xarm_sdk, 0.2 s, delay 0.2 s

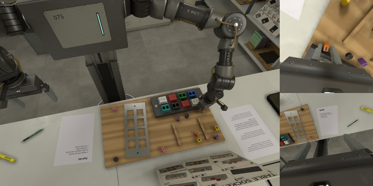R 367 -202 428, 0 0 -100, 0 -100 0, 110. L 373 559 42, -1 0 -100, 34 -94 0, 29. Base. Camera 745 130 935, -54 7 -84, 20 98 -4
right.set_servo_cartesian([366.6, -201.9, 428.5, -180.0, 0.0, 0.0])
right.set_gripper_position(850)
left.set_servo_cartesian([372.6, 559.0, 42.4, -179.9, 0.3, 19.7])
left.set_gripper_position(226)
base.move(0.0, 0.0, 0.0)

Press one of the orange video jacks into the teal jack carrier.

right.set_servo_cartesian([366.8, -201.9, 428.4, -180.0, 0.0, 0.0])
left.set_servo_cartesian([372.8, 559.1, 43.1, -179.9, 0.3, 19.7])
left.set_gripper_position(64)
